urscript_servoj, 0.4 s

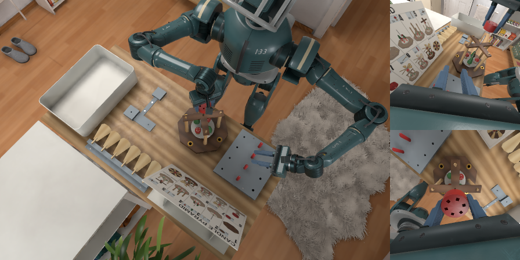R joints 103 25 -82 109 -74 99 36, 368 -49 1097, 0 0 -100, 77 -63 0, 55. L joints 84 76 -86 102 -35 58 -72, 454 228 1069, 14 -87 -47, -99 -17 1, 29. Torso joints 411. Base. Camera 801 152 2078, -31 -17 -94, -48 88 -1
servoj([1.7938, 0.4361, -1.4229, 1.9107, -1.2953, 1.7304, 0.6258]) # right
rq_move(128) # right
servoj([1.4706, 1.3184, -1.5083, 1.7799, -0.6037, 1.0138, -1.2616]) # left
rq_move(188) # left
set_torso([0.411])
set_base([0.000, 0.000, 0.0000])

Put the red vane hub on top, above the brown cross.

servoj([1.7545, 0.4458, -1.4503, 1.9398, -1.3415, 1.6980, 0.6240]) # right
rq_move(150) # right
